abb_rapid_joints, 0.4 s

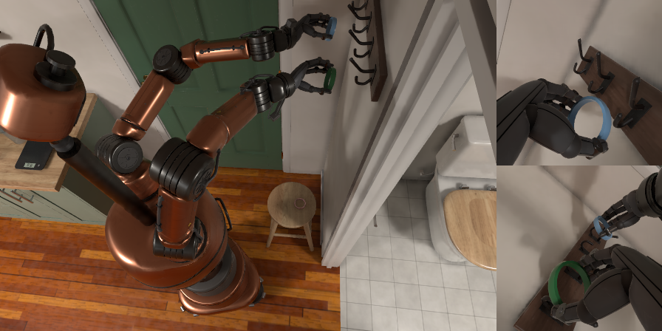R joints -44 18 -26 108 -124 35 41, 591 -140 1624, 69 -69 -24, 71 71 0, 59, tips 13 5 104, 18 77 105, 3 77 105, -10 72 102. L joints 16 66 80 73 -140 51 145, 732 -3 1631, 68 -70 -22, -71 -70 0, 59, tips 13 -5 104, 18 -76 106, 3 -76 106, -10 -71 102. Torso joints 489. Camera 96 -536 2317, 22 43 -88, 78 -62 -10
T_ROB_R: MoveAbsJ [-44.4,17.7,-26.1,108.1,-123.9,34.6,40.7], vmax, fine, tool0;
T_ROB_R: g_MoveTo 59.3;
T_ROB_R: Set_thumb [12.9,5.1,104.2];
T_ROB_R: Set_index [17.6,76.7,105.5];
T_ROB_R: Set_middle [3.5,77.3,105.0];
T_ROB_R: Set_ring [-10.4,72.3,102.3];
T_ROB_L: MoveAbsJ [16.1,65.9,79.6,72.8,-140.1,50.6,144.8], vmax, fine, tool0;
T_ROB_L: g_MoveTo 58.5;
T_ROB_L: Set_thumb [13.2,-5.0,104.3];
T_ROB_L: Set_index [17.7,-75.9,105.8];
T_ROB_L: Set_middle [2.7,-76.3,105.7];
T_ROB_L: Set_ring [-10.1,-71.0,101.6];
Set_torso [489.2];

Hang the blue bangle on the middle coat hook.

T_ROB_R: MoveAbsJ [-38.2,19.5,-26.4,103.4,-130.7,28.2,45.0], vmax, fine, tool0;
T_ROB_R: g_MoveTo 44.4;
T_ROB_R: Set_thumb [13.2,24.1,102.3];
T_ROB_R: Set_index [17.7,66.8,106.3];
T_ROB_R: Set_middle [3.3,70.2,105.1];
T_ROB_R: Set_ring [-10.5,70.2,102.2];
T_ROB_L: MoveAbsJ [7.5,69.7,77.0,59.3,-139.9,46.9,141.3], vmax, fine, tool0;
T_ROB_L: g_MoveTo 43.9;
T_ROB_L: Set_thumb [12.9,-23.9,102.8];
T_ROB_L: Set_index [17.3,-65.9,106.2];
T_ROB_L: Set_middle [2.8,-69.4,105.5];
T_ROB_L: Set_ring [-9.9,-68.2,102.2];
